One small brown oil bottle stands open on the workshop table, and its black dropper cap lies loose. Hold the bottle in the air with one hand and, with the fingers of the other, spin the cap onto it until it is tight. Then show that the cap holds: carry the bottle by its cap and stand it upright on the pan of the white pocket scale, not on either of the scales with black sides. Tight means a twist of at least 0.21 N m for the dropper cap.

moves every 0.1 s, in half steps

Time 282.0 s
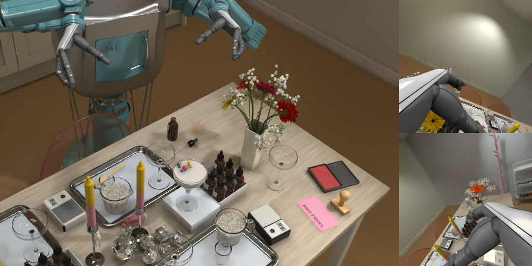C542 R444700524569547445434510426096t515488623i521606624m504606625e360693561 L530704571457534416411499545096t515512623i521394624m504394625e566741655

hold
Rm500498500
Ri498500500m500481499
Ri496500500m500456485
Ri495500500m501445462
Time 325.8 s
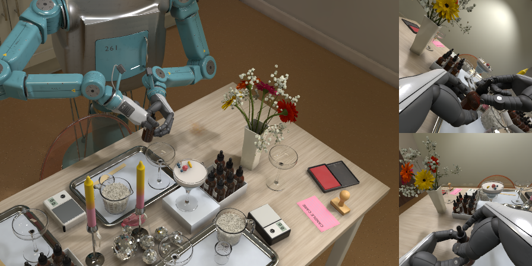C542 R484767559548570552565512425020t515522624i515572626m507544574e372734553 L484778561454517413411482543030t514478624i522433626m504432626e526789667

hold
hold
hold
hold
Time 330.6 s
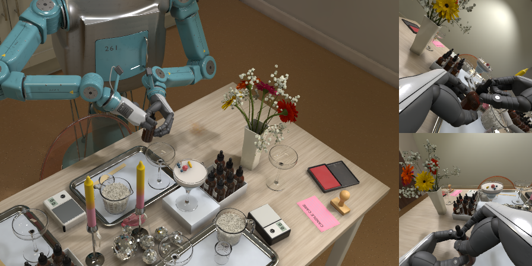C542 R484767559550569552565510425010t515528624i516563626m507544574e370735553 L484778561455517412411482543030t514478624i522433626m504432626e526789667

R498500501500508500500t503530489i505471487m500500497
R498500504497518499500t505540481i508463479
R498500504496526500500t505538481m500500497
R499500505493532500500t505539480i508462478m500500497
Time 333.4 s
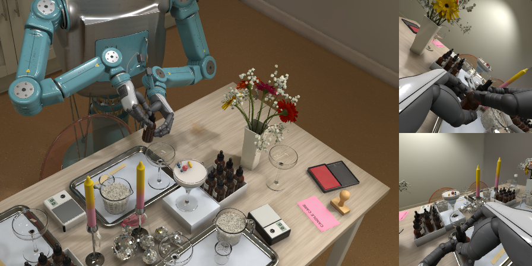C542 R484767560570571491491497400017t511525623i516569625m507544566e391749554 L484778561454517413411482543030t513477624i522433626m504431626e526789667

Rt504498501m499500506
R500500500499500503500m500500504
R502500499501498509500m500500502
R503498498500494516500m500500502
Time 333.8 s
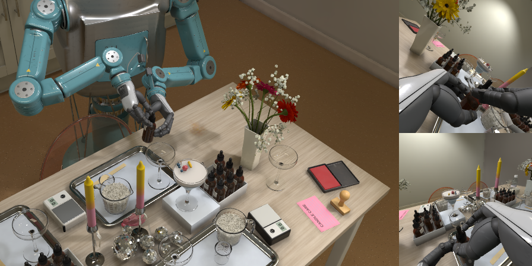C542 R484767560568573492491497400019t515523624i516570625m506543573e392749554 L484778561455517412411482543030t513477624i522433626m504431626e526789667

R503496498501490525500
R504496495502486529500
R504496495501486532500
R505496497501486532500m500500501
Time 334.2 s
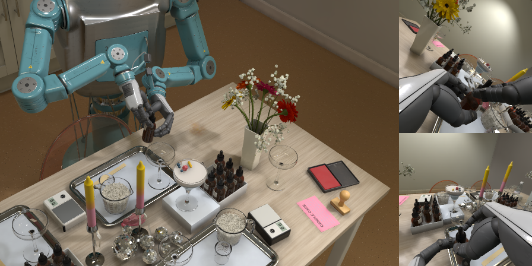C542 R484767560553585497501497400019t515523624i516570625m506543574e396743552 L484778561455517412411482543030t513477624i522433626m504431626e526789667

R505496497502488529500e525466492
R503496498503490524500
R502498499501494513500
hold
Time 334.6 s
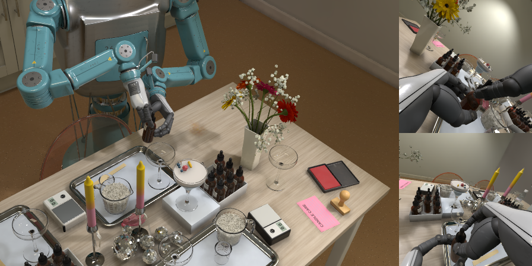C542 R484767559538593502508499400019t515523624i516570625m506543574e400738551 L484778561455517412411482543030t513477624i522433626m504431626e526789667

hold
R500500500500500500500
hold
hold
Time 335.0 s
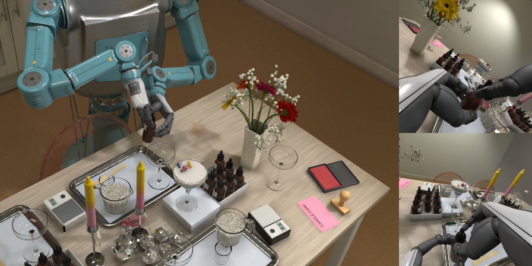C542 R484767559537593502509499400019t515523624i516570625m506543574e400738551 L484778561455517412411482543030t513477624i522433626m504431626e526789667

hold
hold
hold
hold
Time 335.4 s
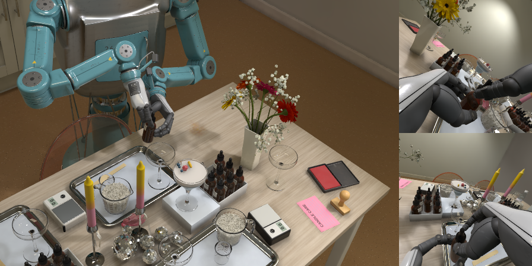C542 R484767559537593502509499400019t515523624i516570625m506543574e400738551 L484778561455517412411482543030t513477624i522433626m504431626e526789667

hold
hold
hold
hold
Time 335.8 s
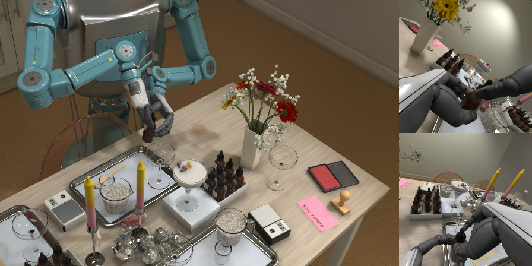C542 R484767559537593502509499400019t515523624i516570625m506543574e400738551 L484778561455517412411482543030t513477624i522433626m504431626e526789667

hold
hold
hold
hold
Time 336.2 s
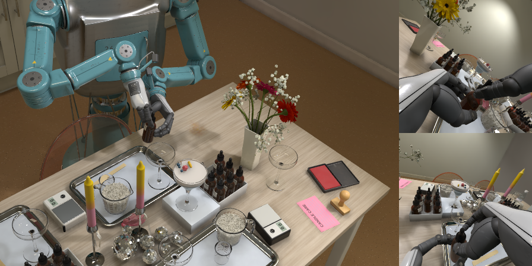C542 R484767559537593502509499400019t515523624i516570625m506543574e400738551 L484778561455517412411482543030t513477624i522433626m504431626e526789667

hold
hold
hold
hold
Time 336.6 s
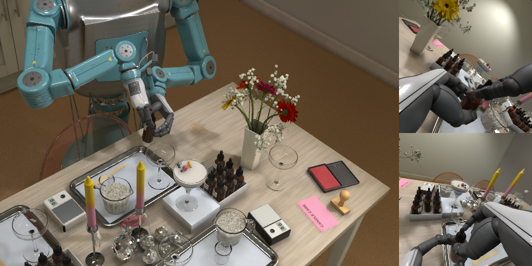C542 R484767559537593502509499400019t515523624i516570625m506543574e400738551 L484778561455517412411482543030t513477624i522433626m504431626e526789667

hold
hold
hold
hold
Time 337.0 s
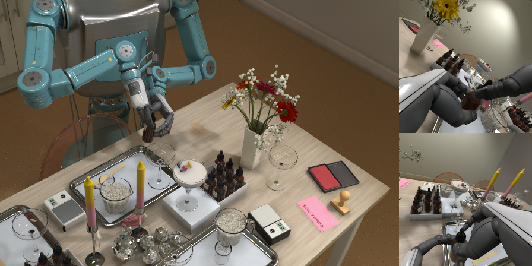C542 R484767559537593502509499400019t515523624i516570625m506543574e400738551 L484778561455517412411482543030t513477624i522433626m504431626e526789667

hold
hold
hold
hold
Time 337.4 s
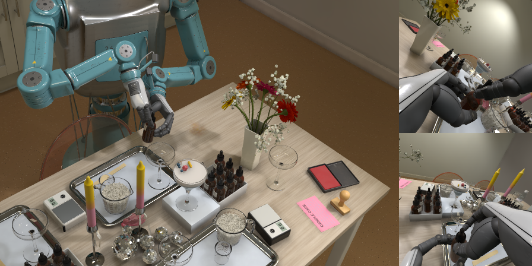C542 R484767559537593502509499400019t515523624i516570625m506543574e400738551 L484778561455517412411482543030t513477624i522433626m504431626e526789667

hold
hold
hold
hold
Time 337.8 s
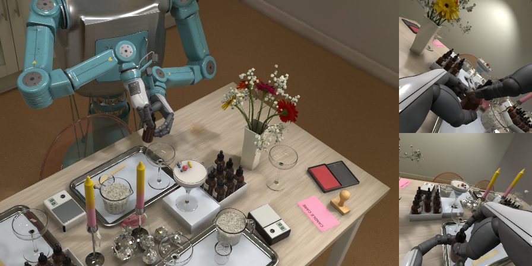C542 R484767559537593502509499400019t515523624i516570625m506543574e400738551 L484778561455517412411482543030t513477624i522433626m504431626e526789667

hold
hold
hold
hold
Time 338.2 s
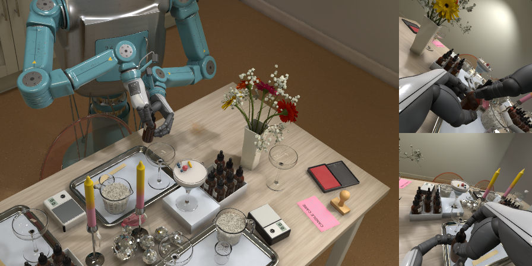C542 R484767559537593502509499400019t515523624i516570625m506543574e400738551 L484778561455517412411482543030t513477624i522433626m504431626e526789667

hold
hold
hold
hold
